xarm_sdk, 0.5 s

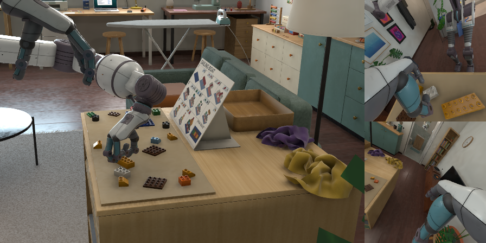R 632 -366 486, -1 0 -100, 100 0 -1, 119, tips 21 -14 152, 30 130 154, 6 130 155. L 699 122 66, 0 1 -100, 61 79 1, 22, tips 24 -28 133, 25 -87 135, 8 -54 92. Base. Camera 909 -1314 736, -1 94 -35, 100 2 2
right.set_servo_cartesian([632.0, -366.1, 485.7, -179.5, 0.3, 90.3])
right.set_gripper_position(850)
right.move_thumb(21.3, -13.6, 151.9)
right.move_index(29.9, 129.6, 153.6)
right.move_middle(5.7, 130.3, 154.5)
left.set_servo_cartesian([698.6, 122.2, 65.9, 179.6, -0.2, 142.5])
left.set_gripper_position(157)
left.move_thumb(24.2, -28.3, 132.9)
left.move_index(25.1, -87.0, 135.1)
left.move_middle(8.1, -54.3, 92.2)
base.move(0.0, 0.0, 0.0)

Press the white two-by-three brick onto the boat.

right.set_servo_cartesian([631.8, -366.2, 485.8, -179.5, 0.3, 90.3])
right.move_thumb(21.2, -13.5, 151.9)
left.set_servo_cartesian([694.2, 122.3, 65.9, 179.6, -0.2, 142.0])
left.set_gripper_position(165)
left.move_thumb(24.8, -27.5, 133.2)
left.move_index(25.1, -88.0, 135.2)
left.move_middle(8.6, -54.3, 92.3)
base.move(-0.1, -0.1, 0.0)
